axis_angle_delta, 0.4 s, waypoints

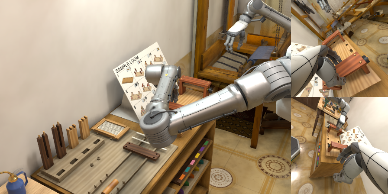R 648 -269 1003, 0 0 -100, 12 99 0, 43, tips 14 21 134, 25 80 136, 7 80 135, -11 43 71. L 573 242 878, 1 0 -100, -40 92 -1, 48, tips 13 -19 134, 26 -83 136, 7 -83 135, -11 -47 60. Base. Camera -424 1069 1678, 71 -49 -51, -58 -81 -2

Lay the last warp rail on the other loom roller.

right position: 0.0 0.0 0.0; gripper: 4.3; thumb: 0.0 0.0 0.0; index: 0.0 0.0 0.0; ring: 0.0 0.0 0.0
left position: 0.0 0.0 1.6; rotation: 0.94 -0.35 0.00 0.5; gripper: 5.2; thumb: 0.0 0.2 0.0; index: 0.0 -0.2 0.0; middle: 0.0 -0.2 0.0; ring: 0.0 0.0 0.0
base: 0.0 0.0 0.0
